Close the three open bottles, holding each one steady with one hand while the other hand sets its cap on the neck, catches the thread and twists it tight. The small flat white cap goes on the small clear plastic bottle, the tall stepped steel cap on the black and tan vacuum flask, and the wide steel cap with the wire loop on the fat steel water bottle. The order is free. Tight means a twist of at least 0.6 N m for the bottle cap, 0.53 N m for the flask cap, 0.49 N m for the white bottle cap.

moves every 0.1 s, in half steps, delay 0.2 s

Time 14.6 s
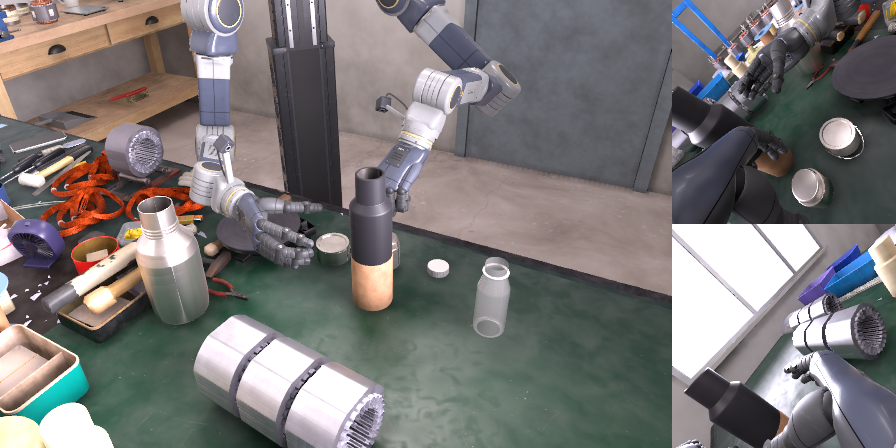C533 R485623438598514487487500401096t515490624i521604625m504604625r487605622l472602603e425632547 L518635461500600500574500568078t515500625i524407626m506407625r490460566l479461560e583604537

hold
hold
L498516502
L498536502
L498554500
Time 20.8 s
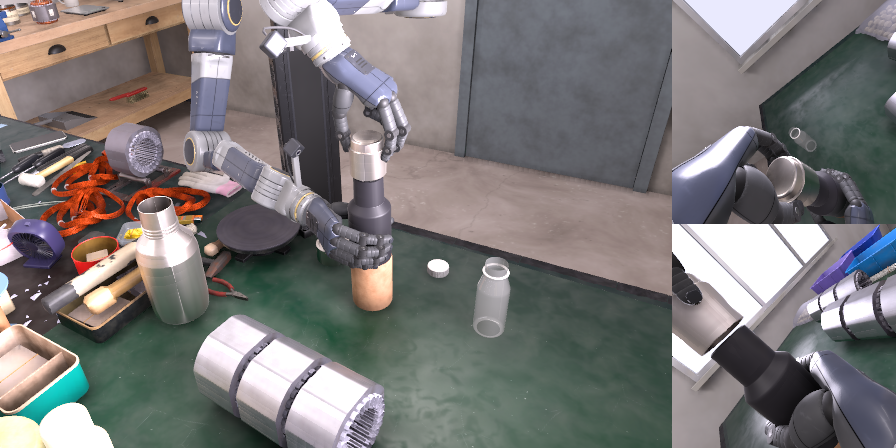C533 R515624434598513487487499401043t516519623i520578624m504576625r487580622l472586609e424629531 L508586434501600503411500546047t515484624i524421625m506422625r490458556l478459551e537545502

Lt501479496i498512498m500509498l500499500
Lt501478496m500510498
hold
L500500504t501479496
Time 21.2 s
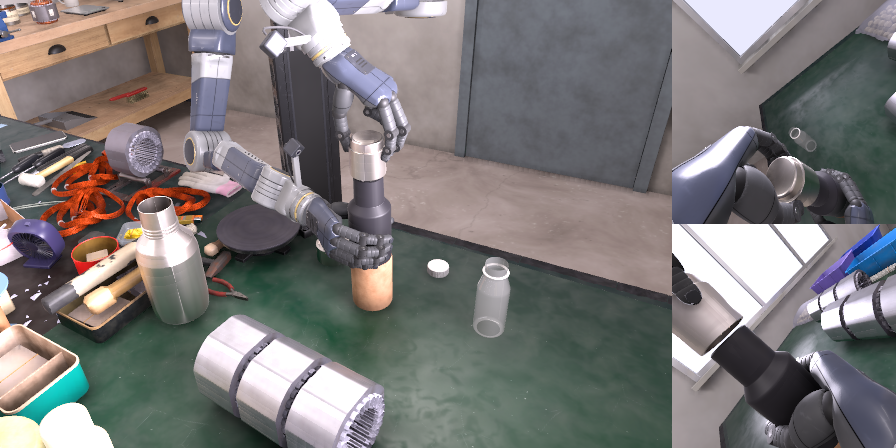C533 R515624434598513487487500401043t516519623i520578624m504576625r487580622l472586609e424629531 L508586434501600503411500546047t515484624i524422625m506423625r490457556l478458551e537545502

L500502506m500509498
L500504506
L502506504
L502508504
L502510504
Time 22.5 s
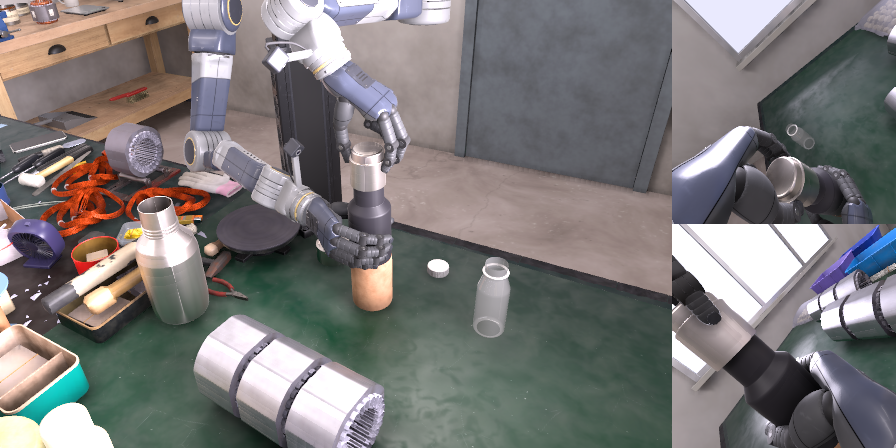C533 R515624434598513487487500401043t516519623i520578624m504576625r488580621l472586609e425629531 L508592434501600503411500546047t515484624i523422625m506423625r490457556l478458551e538548501

L502510502
L502510502e496500498
L502508504
L500508504
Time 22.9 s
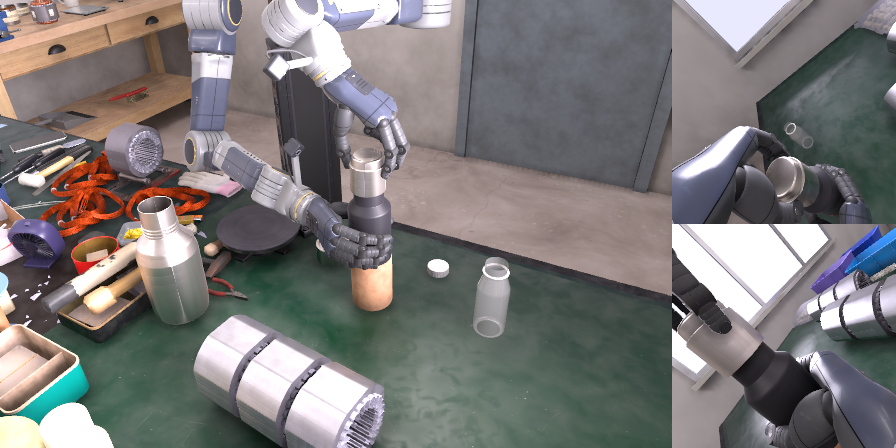C533 R515624434598513487487500401043t516519623i520578624m504576625r488580621l472586609e425629531 L508595434501600503411500546047t515484624i523422625m506423625r490457556l478458551e539549501

L500510504
L500510502
L502510502
L502510504
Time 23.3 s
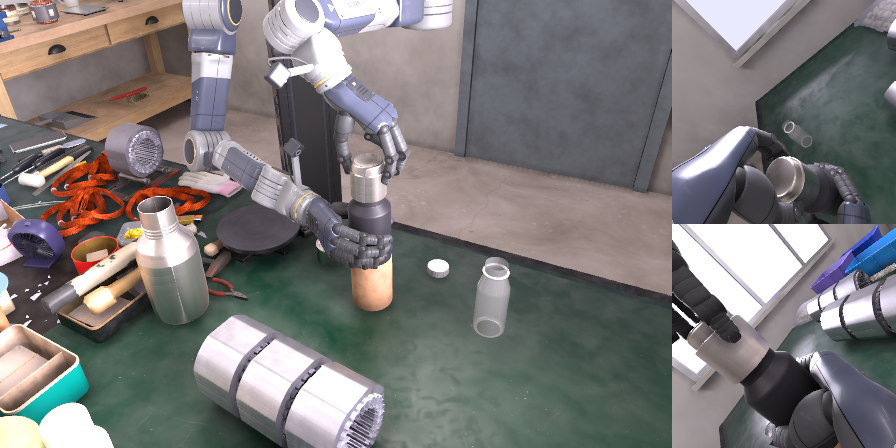C533 R515624434598513487487500401043t516519623i520578624m504576625r488580621l472586609e424629531 L508597434501600503411500546047t515484624i524422625m506423625r490457556l478458551e539550501

Ri501485499m500494497 L500506504
hold
L500498502500500500500
hold
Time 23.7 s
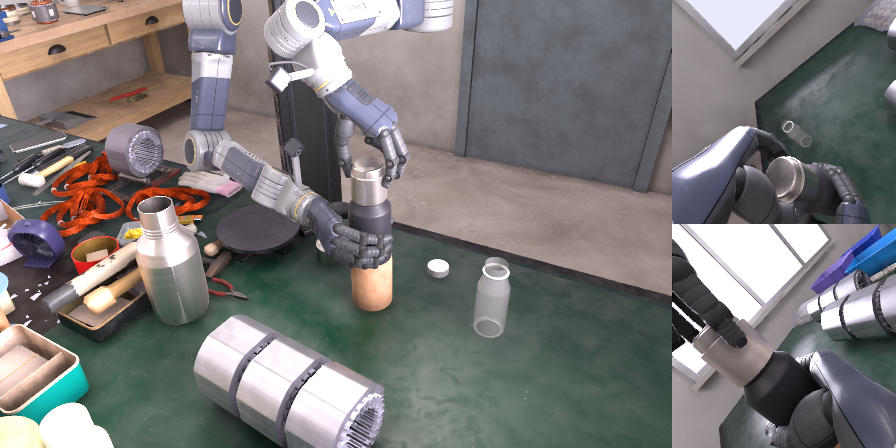C533 R515624434598513487487500401043t515519623i521578624m504576624r488580621l472586609e425629531 L509598434501600503411500546047t515484624i523422625m506423625r490457556l478458551e539551501

hold
hold
hold
hold
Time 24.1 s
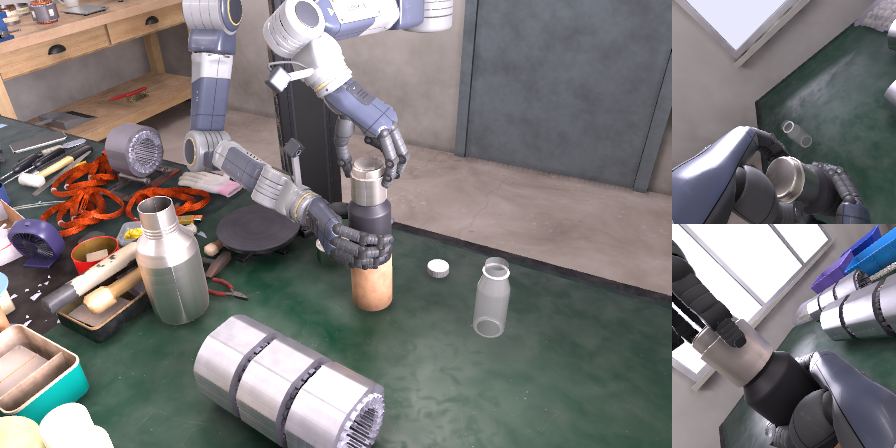C533 R515624434598513487487500401043t516519623i521578625m504576624r488580621l473586609e425629531 L508598434501600503411500546047t515484624i523422625m506423625r490457556l478458551e539551501

L500500502500526500500
L502502502502554502500
L504502502502574502500
L504502502502588504500e596502518
L502502502502594504500
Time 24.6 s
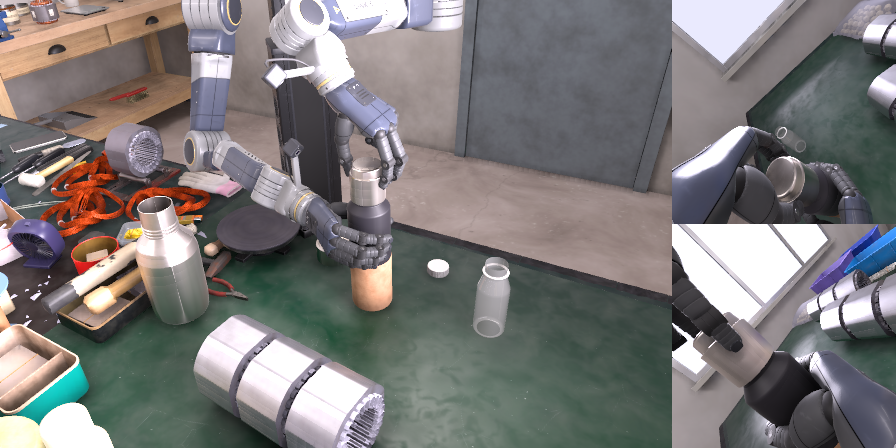C533 R515624434598513487487500401043t516519623i521578625m504576624r488580621l473586609e425629531 L508598434502600503426499568047t515484624i523422625m506423625r490457556l478458551e551551502

L502502502502594504500e586514527
Rt500527494l501495501 L500502502502594504500
L500502500502594504500
L500502500502594504500e542534521
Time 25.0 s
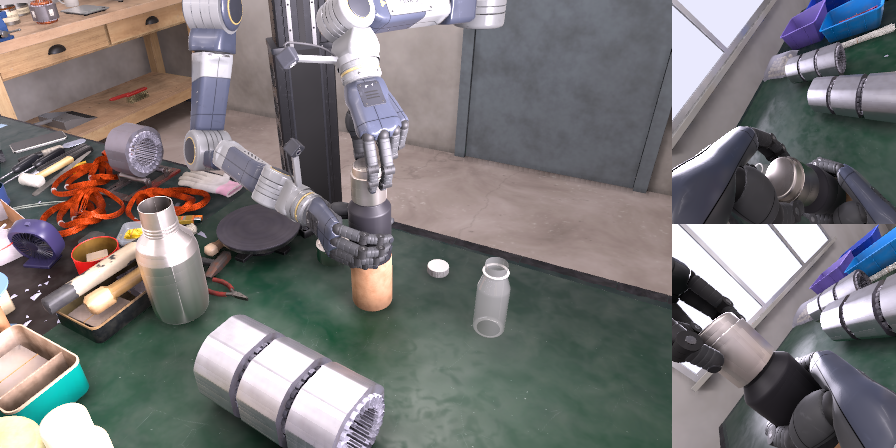C533 R515624434598513487487500401043t515519623i521578625m504576624r488580621l473586609e425629531 L509598434502600503487497599047t515484624i523422625m506423625r490457556l478458551e569554508

L500502500502592504500
L500500500502590502500
L500500500502590502500
R500498502 L500502500502592502500
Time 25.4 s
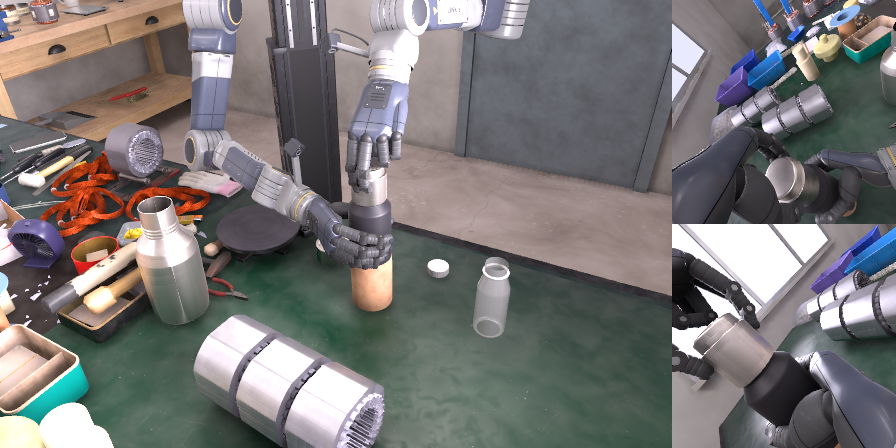C533 R515624434598513487487500401043t516519623i521578625m504576624r488580621l473587609e425629531 L509598434502600503547497588047t515484624i523422625m506423625r490457556l478458551e575559510

L500502502502594502500
L498500502500584502500
L498500502500570502500t500481497i500510499m500508498
L498500504500542500500t500492499i500504499m500503499
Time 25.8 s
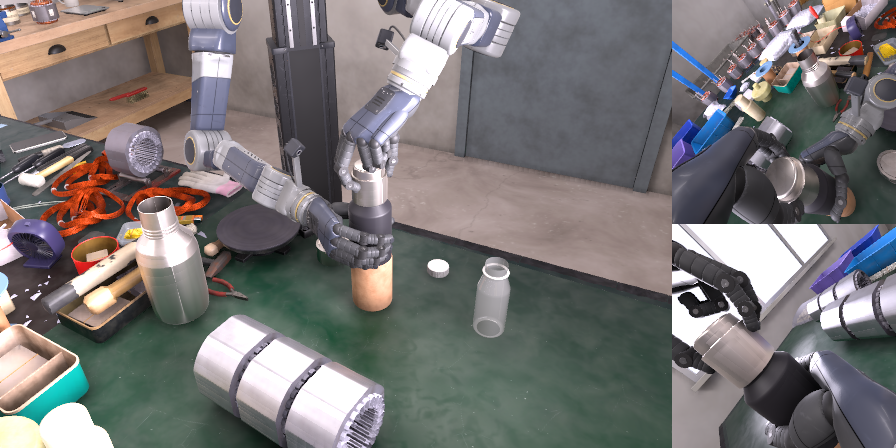C533 R515624434598513487487500401043t516519623i522578625m504576624r488580621l473587609e425629531 L509598433502600503592497538047t516484624i523422625m506423625r490457556l478458551e566564506

L496500508t500501500i500499500m500499500
L498500506500482498500t500502500i499498500m500498500e526504506
L500500504500454498500t500502500i500497500m500497500
L502500504498430498500t501503500i500496500m500496500
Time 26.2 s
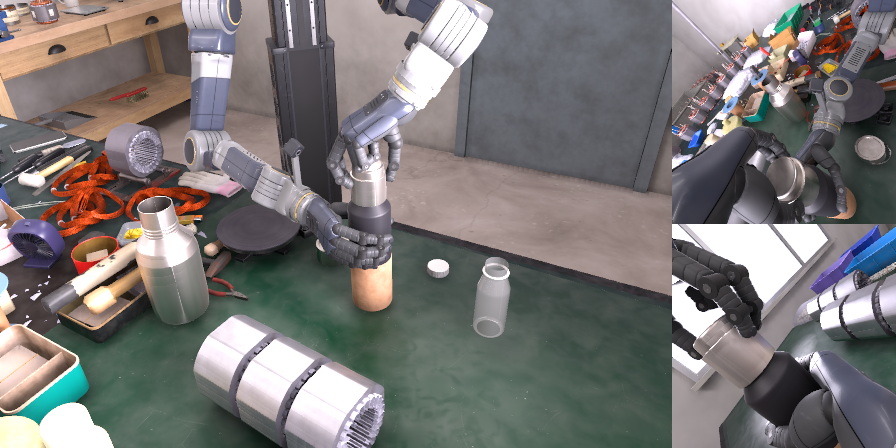C533 R515624434598513487487500401043t516519623i522578625m504576624r488580621l473587609e425629531 L508598434502600502600498508050t515487624i524421625m506422625r490457556l478458551e557561503

L502498502498414498500t501508500i500491500m500491500r500500503l501502502
L500498502498410498500i500493500r500501504l500501503e556490525
L498498504498410498500t500505500r500502507l501502505
L498498504498410500500l500501503e514480506
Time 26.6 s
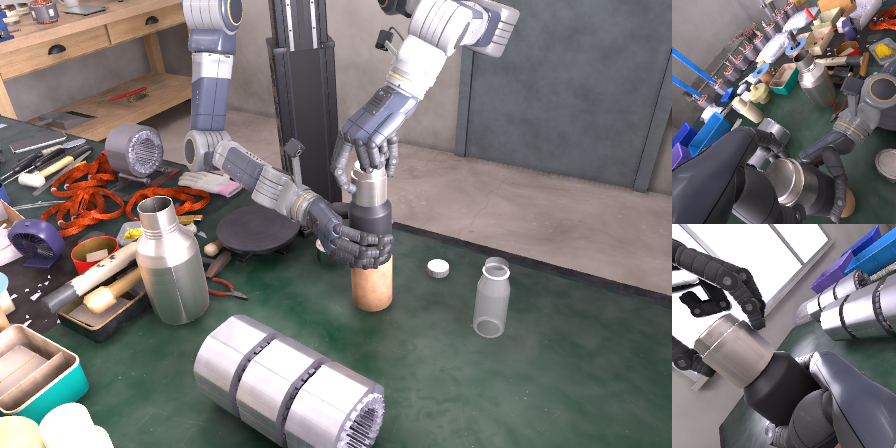C533 R515624434598513487487500401043t516519623i522578625m504576624r488580621l473587609e425629531 L509598433502600503581496559062t515492624i523414625m506415625r490457557l478459552e572562509

L500498502498410500500r500500503e492490496
Rt501527494i499484498m501493498l500496501 L500498500498408498500r500500502l500500502
L500498502498406498500r500500502
L500498502498404498500r500501503e438472473
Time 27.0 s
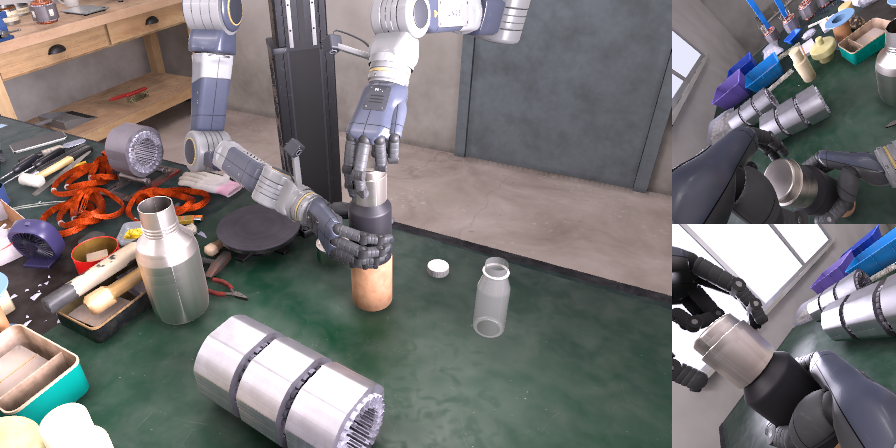C533 R515624434598513487487500401043t516519623i522578625m504576624r488580621l473587609e425629531 L509598434502600503526497597068t515495624i523412625m506412625r490459563l478460556e572558509

L500498502498404498500l500500502
L500500502498404496500e408480473
L500500504500404496500t500499500i500502500m500501500l501501502e400480478
L500496504500414498500t500490500i500510500m500509500
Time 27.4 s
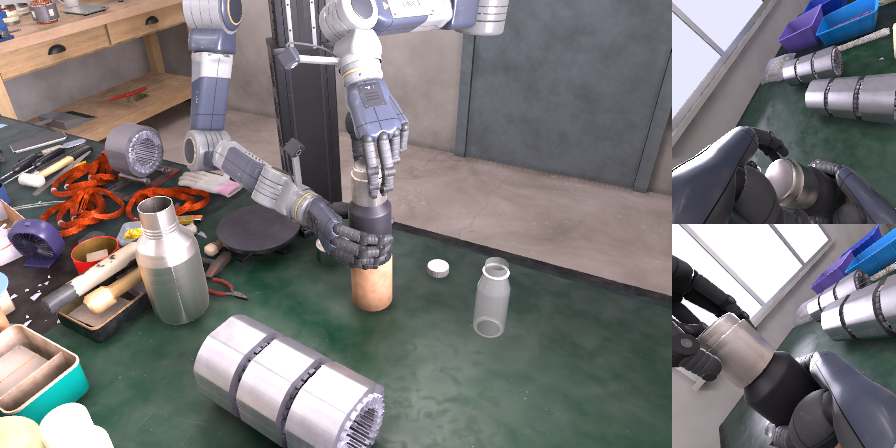C533 R515624434598513487487500401043t516519623i521578625m504576624r488580621l473587609e424629531 L509598433501600502464499593069t515495624i523412625m506412625r490460566l478460558e562554505

L500498504500428498500t500488500i500513500m500512500
L500500506500452498500t500488500i500513500m500512500
L500498506500480498500t500499500i500512500m500512500
Lt501495500i500502500m500502500
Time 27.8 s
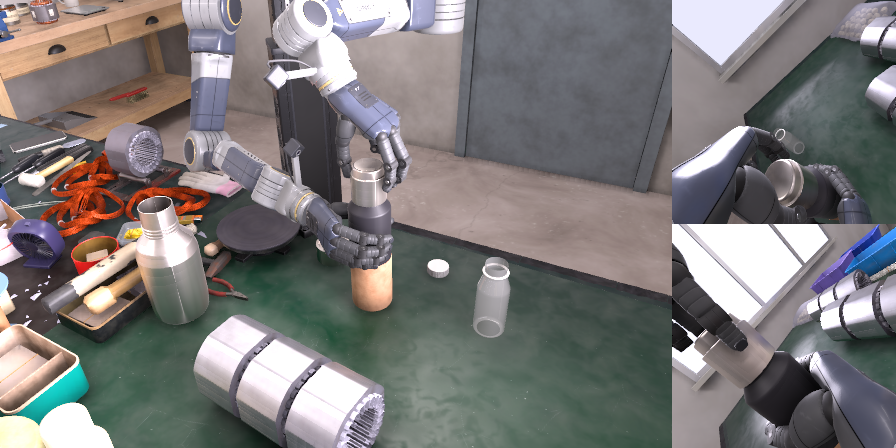C533 R515624434598513487487500401043t516519623i521578625m505576624r488580621l473587609e425629531 L508598433502600502413500550051t515487624i523422625m506421625r490460566l479461560e540552501

Lt502481497i499507499m500506498r500500497l500500498
L500500504t503466493i498511497m500510496
L500500504500516502500t504466492i498515497m500514496r500500497l501500497
L500500502502540502500t504466491i498519496m499518495r500500497l501499497e550496505
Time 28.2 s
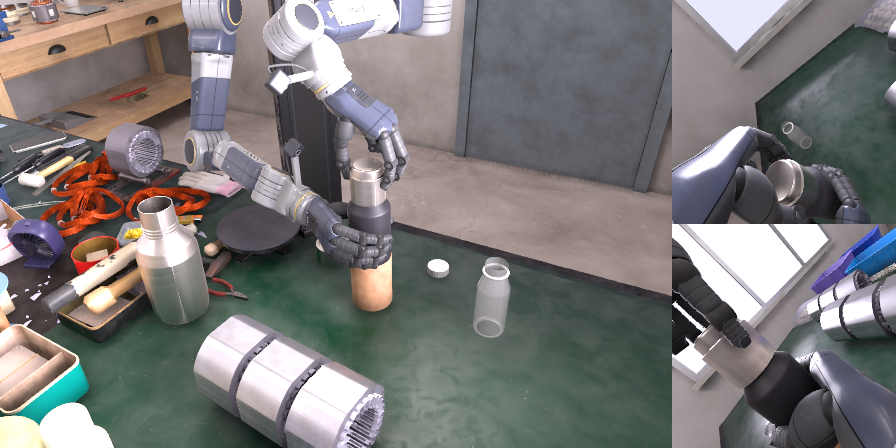C533 R515624434598513487487500401043t516519623i521578625m505576624r488580621l473587609e424629531 L509598434502600502411501546048t514486624i524423626m506423625r490460565l479461559e539552501

L502500502502566502500r500500497
L502500502502586502500r500500497l500500498
L502500502502594502500t502466491r500500497l500500498e596506522
L500500502502596504500
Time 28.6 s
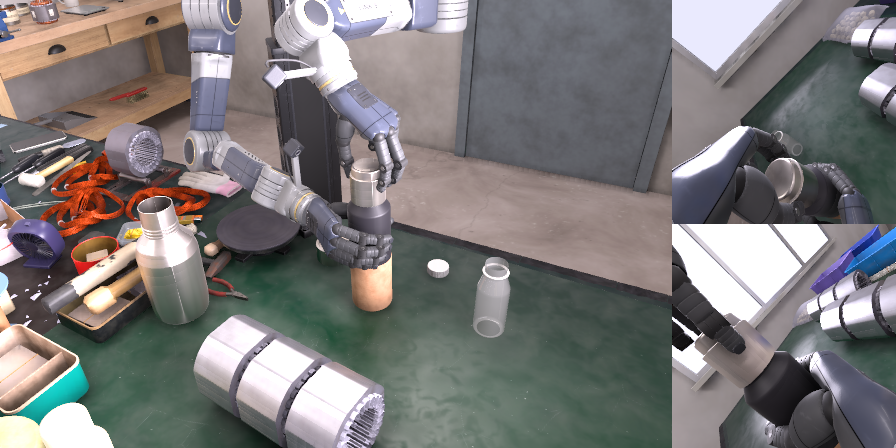C533 R515624434598513487487500401043t516519623i521578625m505576624r488580621l473587609e424629531 L508598433502600502434500575046t516485624i524424625m505424625r490460561l479460555e554552503

L500500504502596504500t501466491m501516495r500499497l500499498e578520527
L500500504502596504500
L500500502502586504500
L500500502500572502500r499499498l500499498e524526512
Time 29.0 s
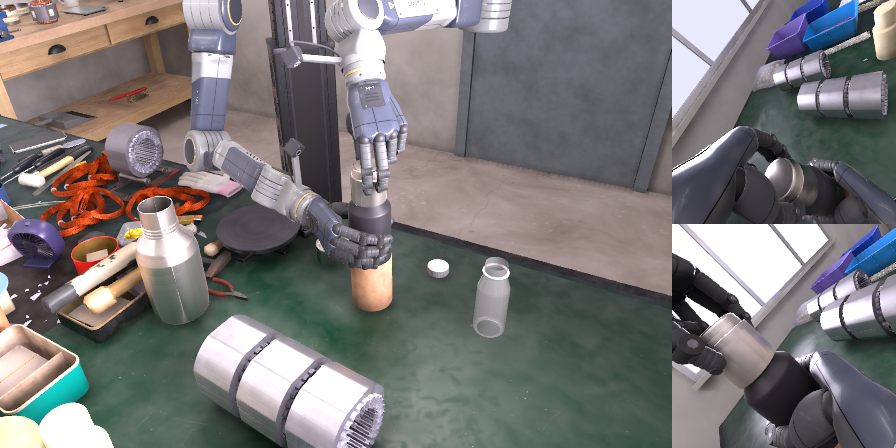C533 R515624434598513487487500401043t516519623i521578625m505576624r488580621l473587609e425629531 L508599434502600503501497600046t516485624i524424625m506424625r490460558l479460553e571556508

L498500502500560502500
L498500504502550502500
L500498504502542502500t501466491r500498499
Rt502527494r500496499l501497501 L500500502500542500500
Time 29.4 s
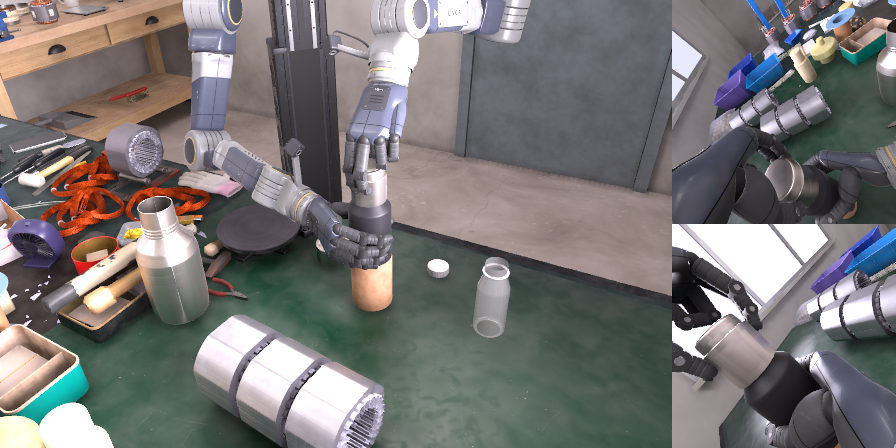C533 R515624434598513487487500401043t516519623i521578625m505576624r488580621l473587609e424629531 L508599433502600502551498586047t516485624i524424625m506424625r490459556l478459551e575561510

L500500502500542500500
L500500504502542500500
L498500504502542500500t497466491e478500490
L498498504500542500500
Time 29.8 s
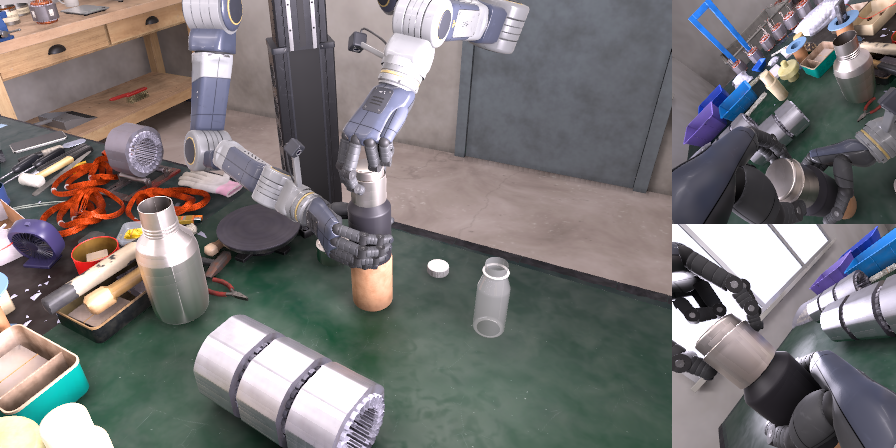C533 R515624434598513487487499401043t516519623i521578625m505576624r488580621l473588609e425629531 L508599433502600502574497567046t519485625i524424625m506424625r490457556l478459551e572564509

L500498504500536500500t493465491
L500500504500526502500t491465490m501514496
L500500504500520500500t489466490
L500498506500518500500
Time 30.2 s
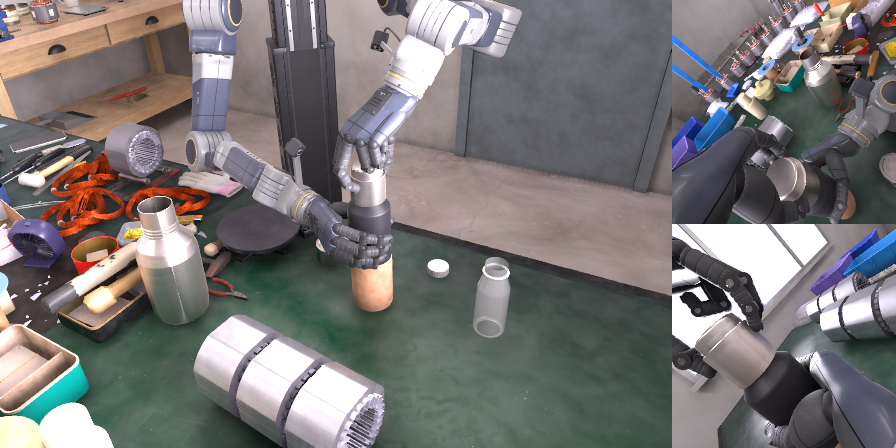C533 R515624434598513486486499401042t517519623i521577625m505575624r488580621l473588609e425629531 L508599433502600502589498545046t523485625i523423625m505425625r490457556l478459551e568564507

L500498504500516500500t487466490
Rt500526494i500486499l500497501 L502500504502516500500
L502500504502518500500
L500498504500520500500t485466490m501515495
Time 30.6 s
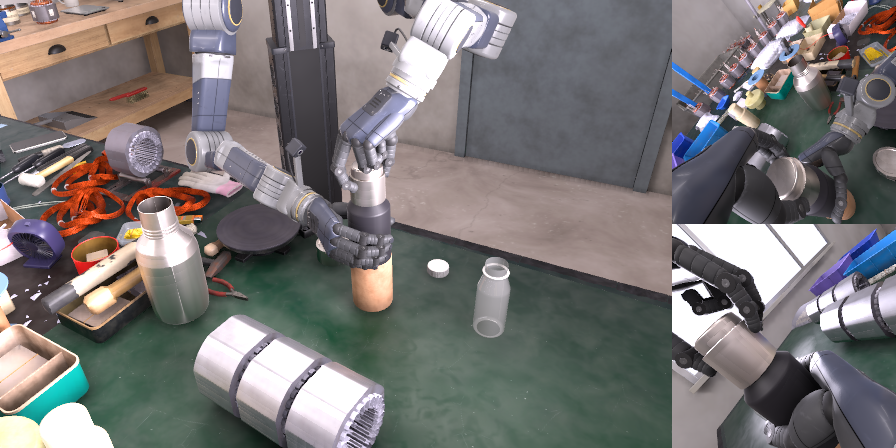C533 R515624434598513485485499401042t517519623i521577624m505574624r488580621l473588609e425629531 L508599433501600502593498536046t523485624i523423626m505425625r490457556l478459551e565564506

L500498504500518500500
L500498504500518500500t484466490i500519496
L502498504500518500500
L502498504500518500500t483466489
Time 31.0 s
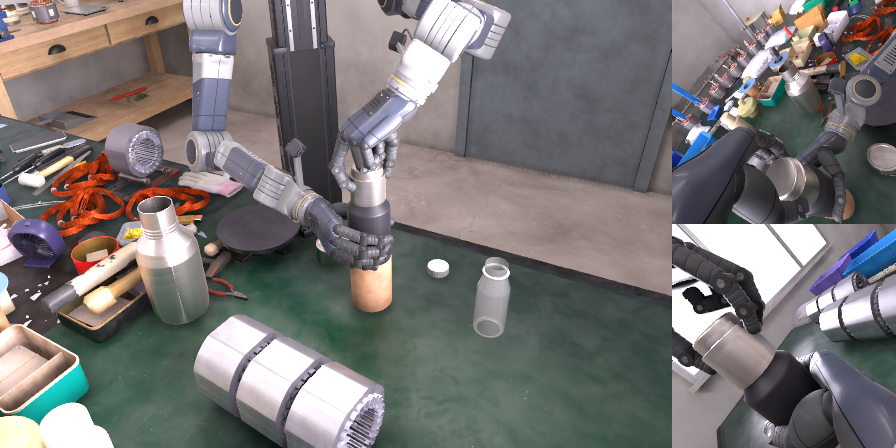C533 R515624434598513485485499401041t517519623i522577625m505574623r488579621l473589609e425629531 L508599434501600502596498527046t522485625i523423626m505425625r490457556l478459551e563564505

L502498504500522498500
L502500504500528498500
L500500504500524500500
L502498504500516498500
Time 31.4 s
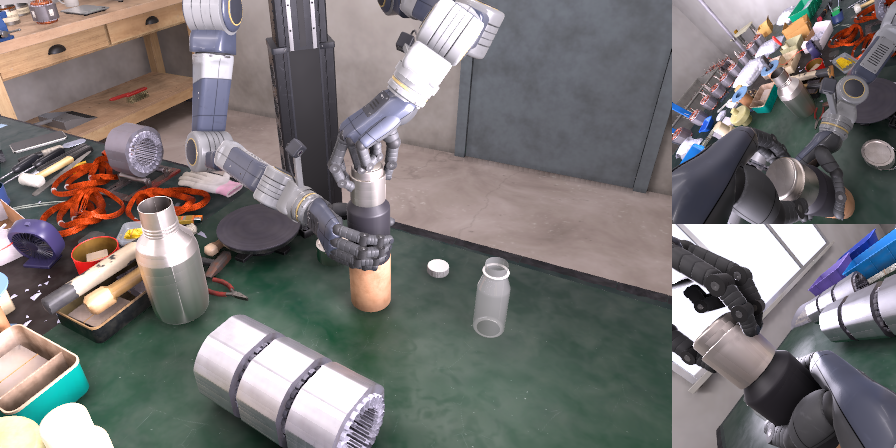C533 R515624434598513485485499401040t518520623i521577625m505573623r488578621l473589609e425629532 L508599434501600502599498514046t521485624i524423626m505424625r490457556l478459551e557562503

Rt498525495r500497500
hold
R500498502500500500500 L500498504500500500500
hold
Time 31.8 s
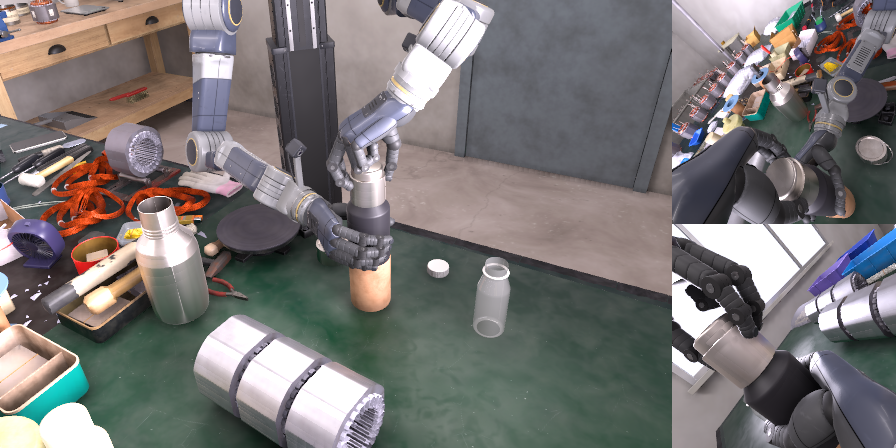C533 R515624433598513485485499401041t518520623i521577625m505573623r488578621l473589609e425629532 L508599433501600502600498507046t521484624i524423626m505424625r490457556l478459551e555561503

hold
hold
hold
R500496506t498514498i500492500m500498499r500498500l500499500 L502498506t493482497i500510499m501509498
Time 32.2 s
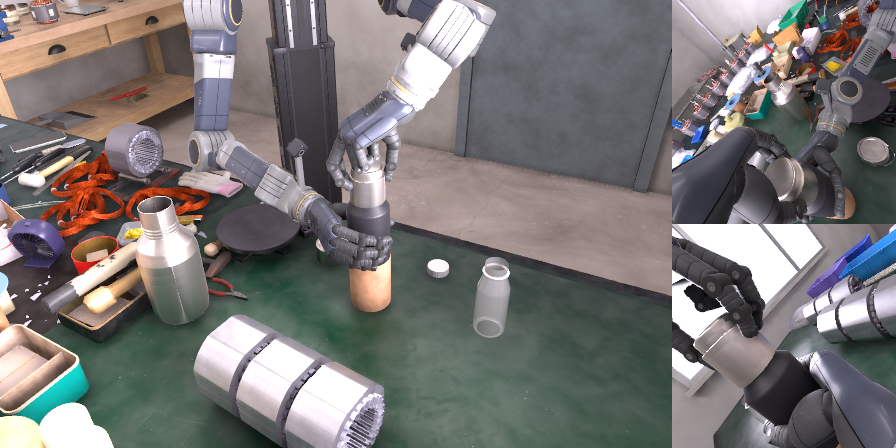C533 R515624433598513483482499402041t518520623i521577625m505573623r488578621l473588609e426630532 L508599433501600502600499510046t519484624i524423626m505424625r490457556l478459551e556561503

R502496508t500501500i500499500m500499500r500499500l500499500 Lt499498500i500501500m500501500
R502494508t500499500i500501500m500501500r500501500l500501500 L504500506t500501500i500499500m500499500
R498494508t500498500i500502500m500503500r500503500l500502500 L502496504t498502500i500497500m500497500
R476492508t500498500i500503500m500504500r500504500l500505499 L500476504t498503500i500497500m500496500
